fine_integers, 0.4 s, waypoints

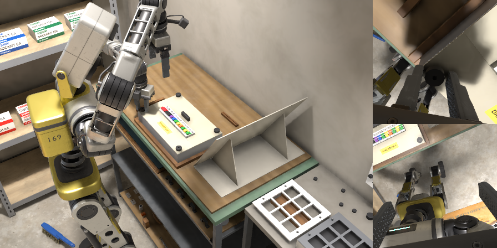R 297 -167 533, 0 0 -100, 0 -100 0, 110. L 318 178 95, 0 0 -100, 71 -71 0, 31. Base. Camera -63 -1269 1281, 28 70 -66, 92 -40 -3
29739,-16665,53280,-31406,6,-10,11000,31804,17802,9546,-29012,-12026,-6,3087,0,0,0

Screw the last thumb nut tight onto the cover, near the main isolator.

29740,-16663,53273,-31405,6,-9,11000,31789,17808,9523,-24342,-19838,5,3087,0,-2,0
